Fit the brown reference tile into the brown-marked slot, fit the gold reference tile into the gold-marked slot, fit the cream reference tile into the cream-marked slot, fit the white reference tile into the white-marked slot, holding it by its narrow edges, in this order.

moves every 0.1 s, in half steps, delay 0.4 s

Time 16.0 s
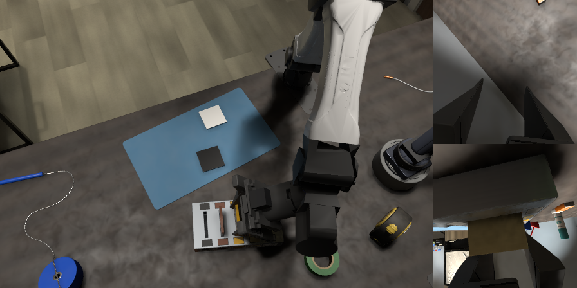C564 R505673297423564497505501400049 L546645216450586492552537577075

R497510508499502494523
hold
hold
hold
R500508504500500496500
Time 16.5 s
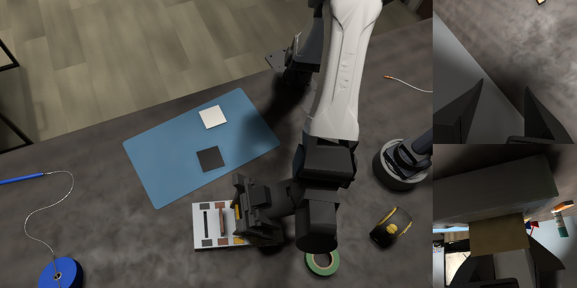C564 R505673297423564496505500400049 L546645216450586492552537577075

hold
hold
R510486502496502502500
R520466499495504507500
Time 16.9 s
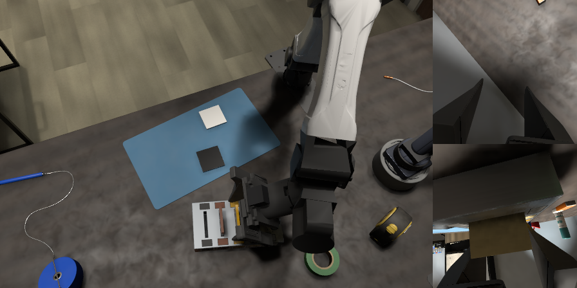C564 R505674297424565497504500400072 L546645216450586492552537577075

R538460504495508509500
R554458509496510511500
R566472503498506510500
R570492501501504511500
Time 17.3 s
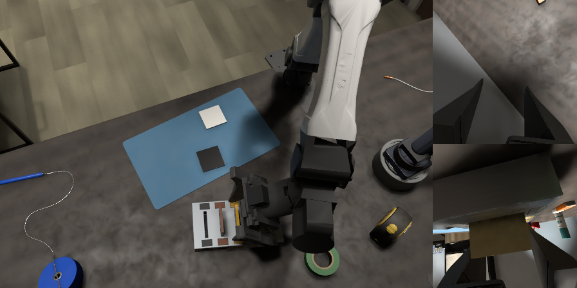C564 R505674297424565496505500400072 L546645216450586492552537577075

R556504501504502509500
R541510498505502506500
R525510497505500506500
R511504495
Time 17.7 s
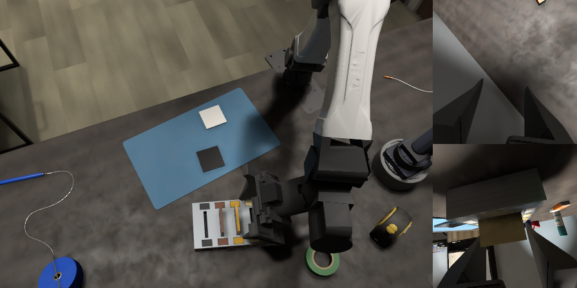C564 R513671297423563497504500400072 L546645216450586492552537577075

hold
R501496493
R500498491498500505500
hold
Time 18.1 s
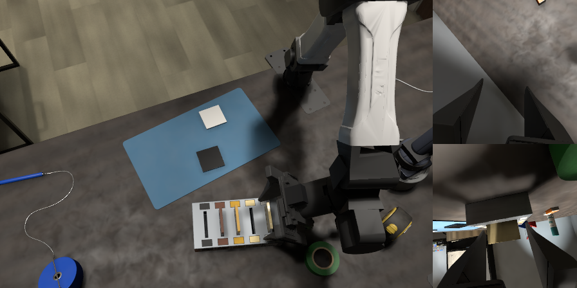C564 R520673297422563498505502400072 L546645216450586492552537577075

hold
R501498493498500505468
hold
hold
hold
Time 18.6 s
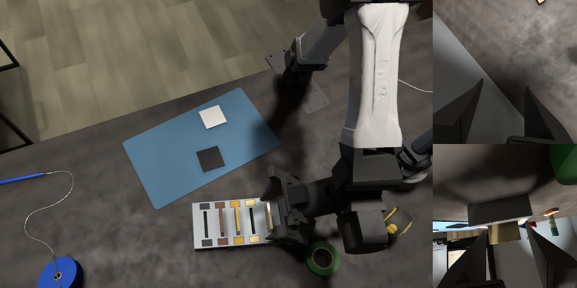C564 R520673297422563498505502400072 L546645216450586492552537577075

hold
hold
R500478491
R499460494496500504500
R496448500498500501500
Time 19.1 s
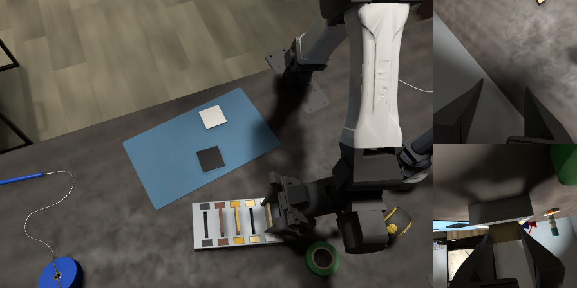C564 R520673298422563498505502400049 L546645216450586492552537577075

R495440507503500496500
R492432511506500495500
R492428515509498491500
R492442515515496490500
R490462516522496487500
R488484517527494487500
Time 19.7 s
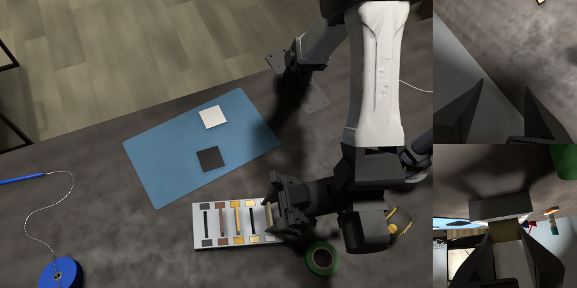C564 R520670298422563499504504400049 L546645216450586492552537577075

R487498515530494485500
R482512509531496487500
R476522501531498487500
R477524494523500488500
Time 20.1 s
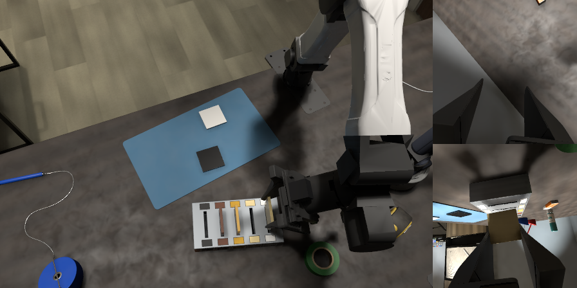C564 R519663299424565502505509400049 L546645216450586492552537577075

R479520488513502491500
R486516489508502494500
hold
hold
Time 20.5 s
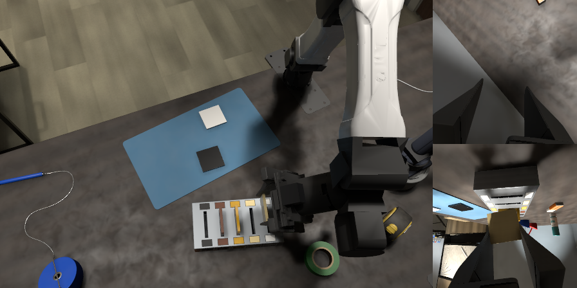C564 R516663299426567508507519402049 L546645216450586492552537577075

hold
hold
hold
R494512496504502498500
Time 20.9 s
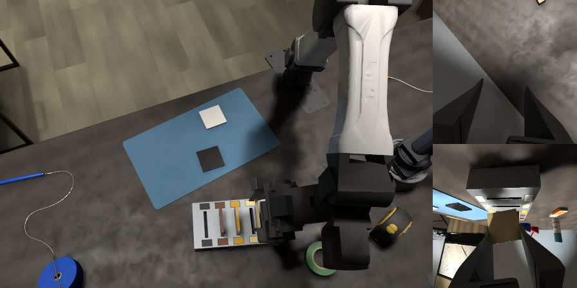C564 R514665298427568511506522403049 L546645216450586492552537577075

R491518495
R489522496505502497500
R488524495
R486520494504504498500
R485518492
R482518491
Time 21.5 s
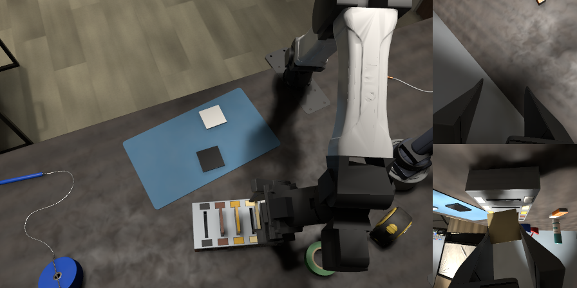C564 R514666298427568511506522403049 L546645216450586492552537577075

R482516491502504499500
R486516489
R492514484
R497506475500500509500
